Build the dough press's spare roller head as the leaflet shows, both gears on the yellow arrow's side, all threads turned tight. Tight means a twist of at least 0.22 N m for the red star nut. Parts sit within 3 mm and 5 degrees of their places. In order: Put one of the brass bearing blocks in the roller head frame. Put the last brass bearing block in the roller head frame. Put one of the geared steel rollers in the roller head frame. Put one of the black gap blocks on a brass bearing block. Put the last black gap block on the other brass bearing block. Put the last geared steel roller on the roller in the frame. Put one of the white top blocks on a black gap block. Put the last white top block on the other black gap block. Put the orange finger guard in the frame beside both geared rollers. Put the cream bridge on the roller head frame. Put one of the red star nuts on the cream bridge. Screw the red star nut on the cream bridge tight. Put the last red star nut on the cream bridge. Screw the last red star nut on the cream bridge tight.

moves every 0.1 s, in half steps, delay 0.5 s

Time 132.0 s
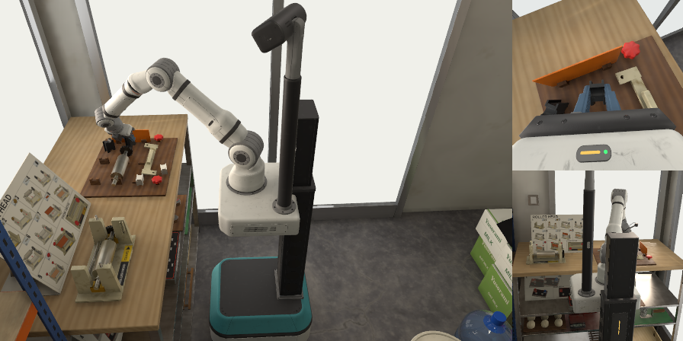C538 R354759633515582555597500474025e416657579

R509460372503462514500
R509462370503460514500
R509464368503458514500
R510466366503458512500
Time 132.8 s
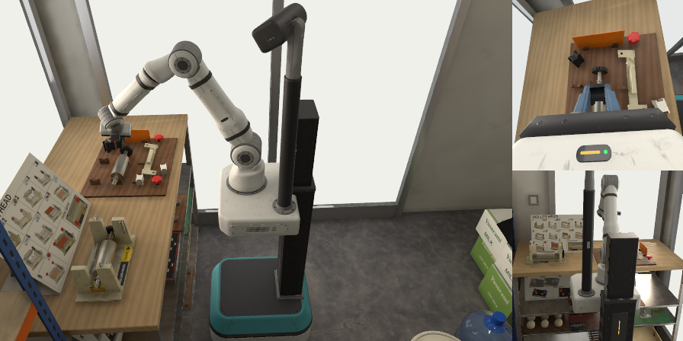C538 R357735593479578558598515516025e441634559

R512478361502458502500
R512480361502458498500
R512482359502458496500
R514486359502460494500
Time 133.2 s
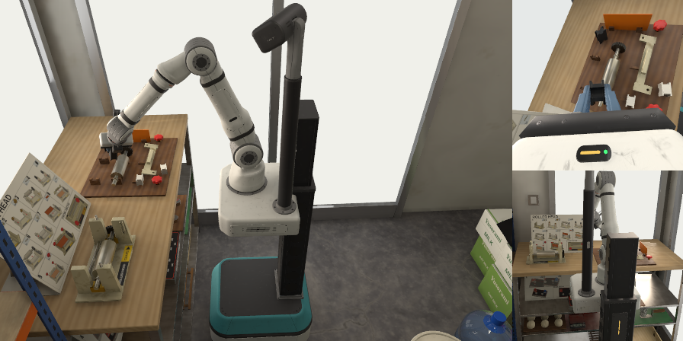C538 R359729565455574550586522545025e455628551

R514490359505460492500
R514492359505462490500
R516494359507462488500
R516496359507462488500
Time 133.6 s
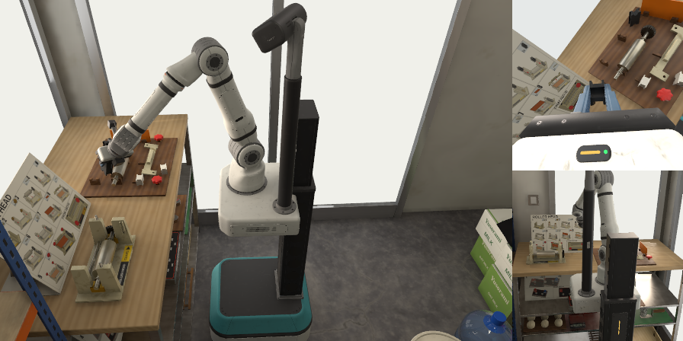C538 R362724536441573536569521569025e463626546

R516498357507464488500
R516500357507464488500
R518504357507466490500
R518506359507466492500
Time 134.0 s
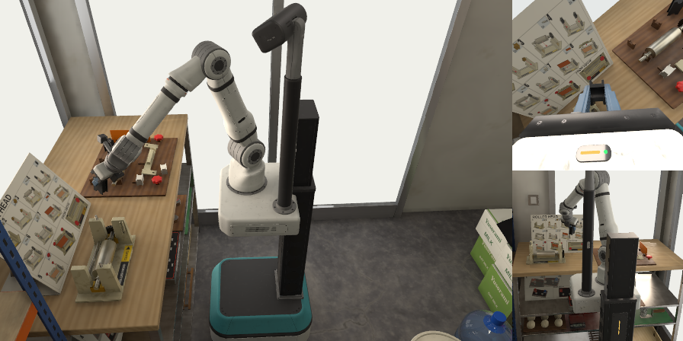C538 R365722506438575522548515587025e464627540

R518508359506466494500
R516512363504468494500
R515518377504472496500
R511524399504478496500
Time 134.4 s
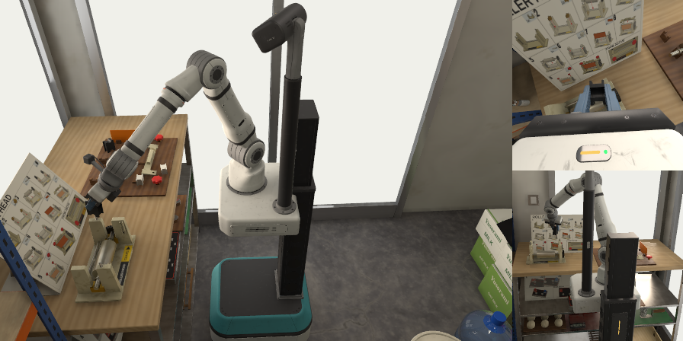C538 R369722477440579510525506597025e462630530

R506536440502486498500
R502542476
R498530498
hold
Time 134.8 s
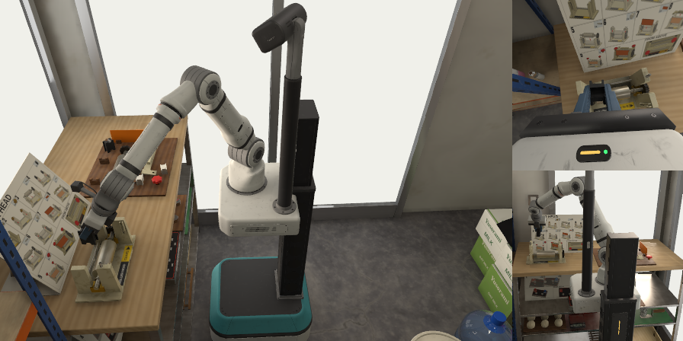C538 R373724448442581500502501600025e458636517

hold
hold
hold
R500500500
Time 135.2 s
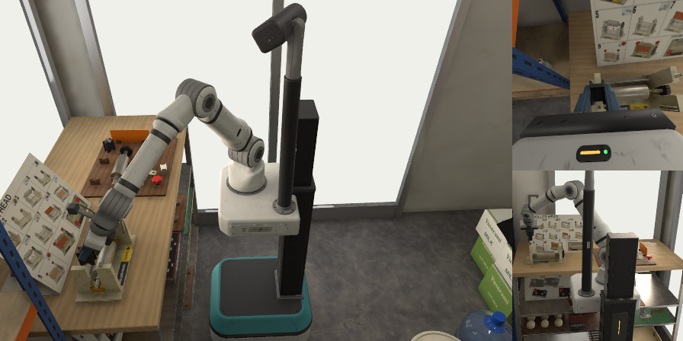C538 R374731437443582497494500600025e456642508

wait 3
R500502500
R500506500
R500508500
R500510500
R500510500
R500510500
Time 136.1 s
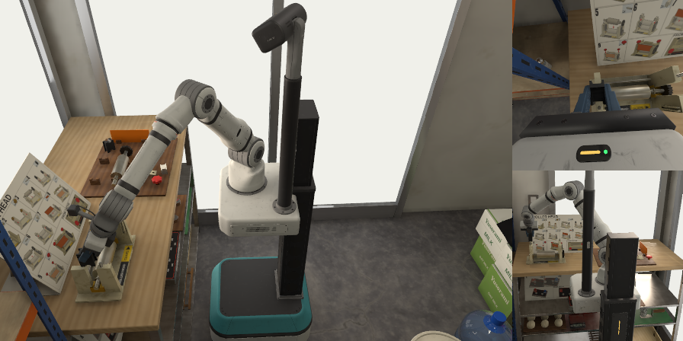C538 R374732437443582497494500600025e455642507

R500510500
R500510500
R500510500
R500510500
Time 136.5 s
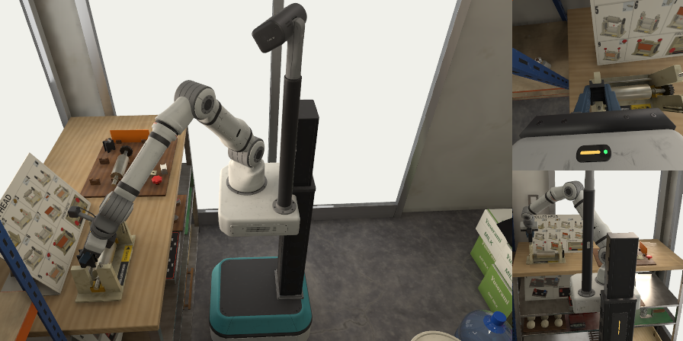C538 R374733437443582497494500600025e455643507

R502510500
R502510500
R500506500
hold
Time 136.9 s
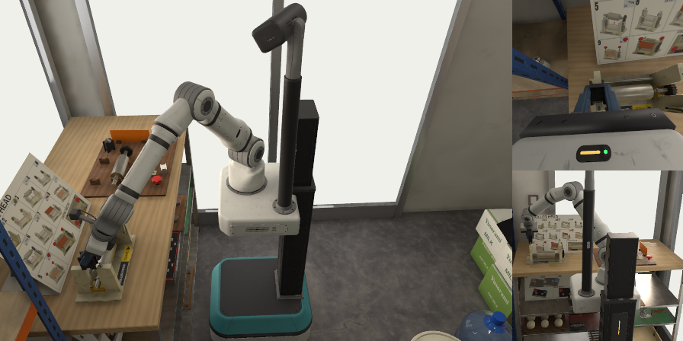C538 R374736437443582497494500600025e454644506

R500500500
hold
hold
R500518502
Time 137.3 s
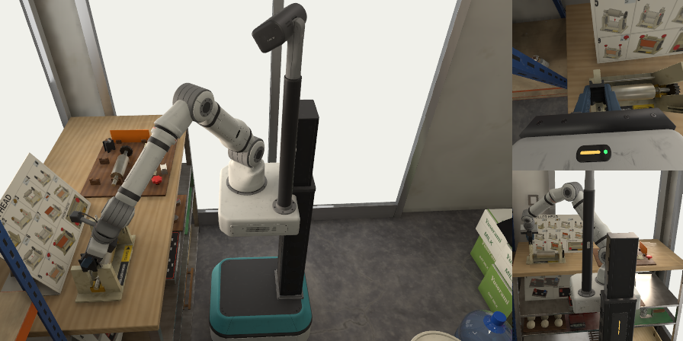C538 R374738437443582497494500600025e454644505

R500538502
R500548500
R500548500
R500548500
R500548502
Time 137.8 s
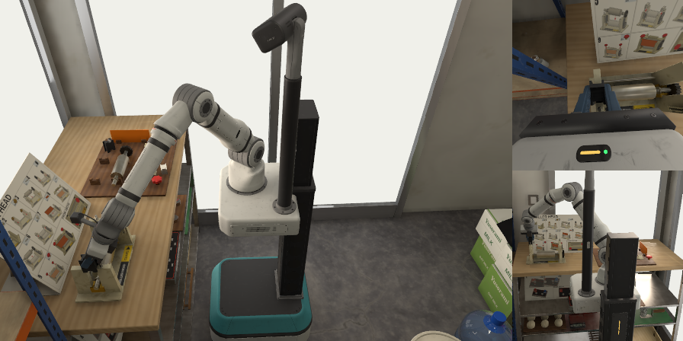C538 R374739437443582497494500600025e454645505

R500544500
R500538500
R500524500
hold
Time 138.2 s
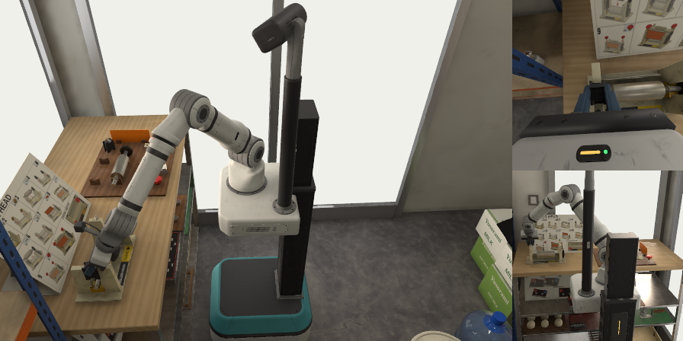C538 R374748437443582497494500600025e452648502

hold
hold
R500500500500500500500
hold
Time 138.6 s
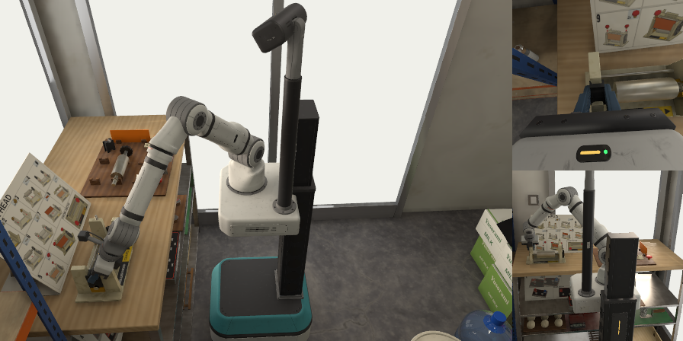C538 R374757437442582497494500600025e449651499

hold
hold
R500500500500500500510
R500500500500500500509
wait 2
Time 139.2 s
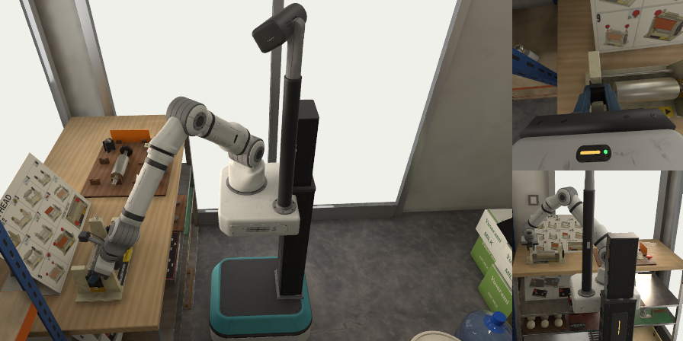C538 R374757437442581497494500600025e449652499

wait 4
R500472500500500498500
R500444500
R500418502
R499414508500502500500
R492422533496510500500
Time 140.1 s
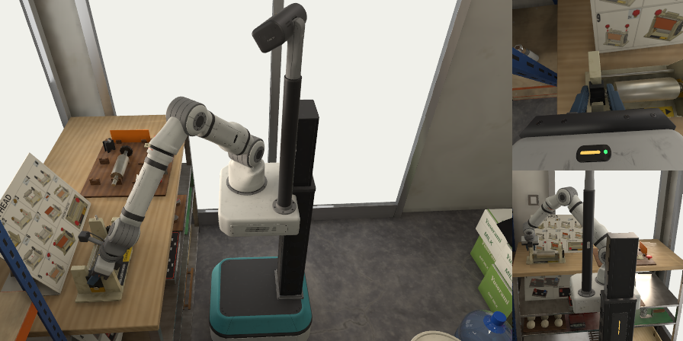C538 R374757437442581497494500600034e449652499

R481440567494520500500
R470462604492532499500
R463478626490540501500
R460486637488542503500
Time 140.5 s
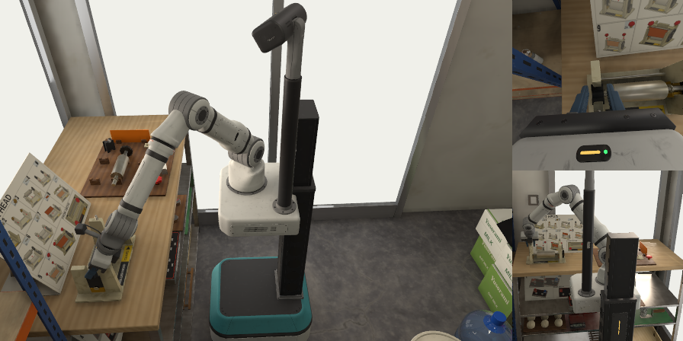C538 R374747437443582497494500600034e452648502

R460488639488542503503
R462492640485544507500
R462496638485544509505
R460498637485544511500
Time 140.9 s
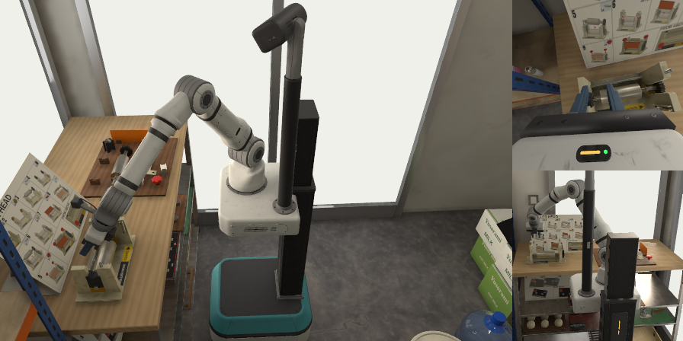C538 R370734450443582501507504600034e454640512

R460498639485546513500
R460502639485546515500
R462504640485544513500
R462506640487544511500
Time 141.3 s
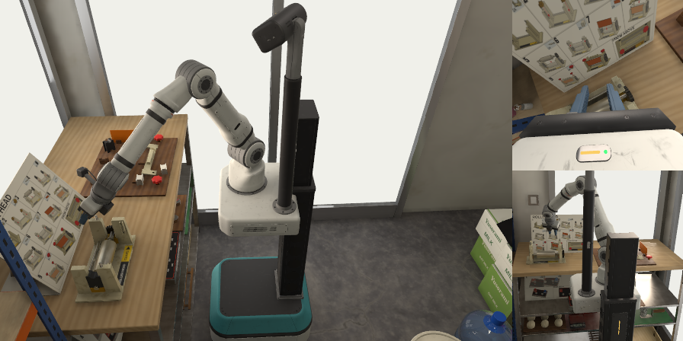C538 R362732479442581510537514592035e454634525

R462508640487546511500
R462512638489548507500
R464516638490548503500
R464518638490548499500
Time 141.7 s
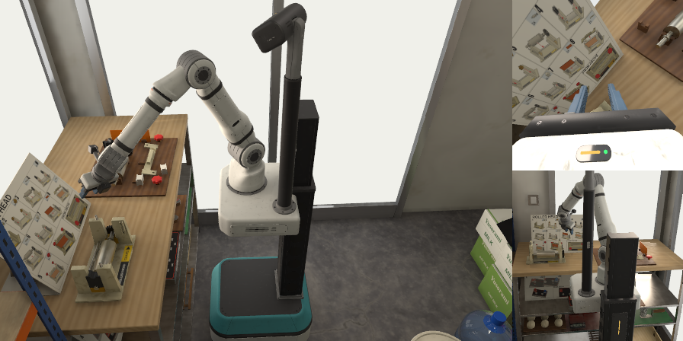C538 R354732508440578520562528573039e453631535

R466520638492548495500
R468524638493550489500
R468526636491550485500
R470528634491550481500
